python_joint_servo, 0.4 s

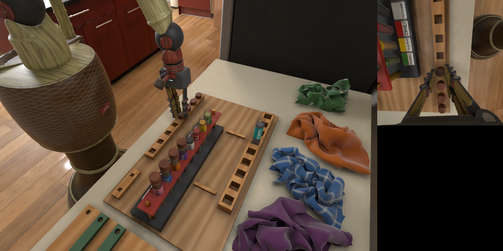R joints -4 16 43 99 -4 19 -70, 519 31 55, 6 -2 -100, -98 21 -6, 25. Torso joints 253. Camera 759 -543 595, -25 67 -70, 95 31 -4
arm.servo_j([-0.073, 0.275, 0.745, 1.730, -0.067, 0.328, -1.224])
arm.gripper.move(0.025)
torso.move(0.253)

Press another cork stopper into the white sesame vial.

arm.servo_j([-0.067, 0.237, 0.729, 1.755, -0.061, 0.356, -1.236])
arm.gripper.move(0.015)
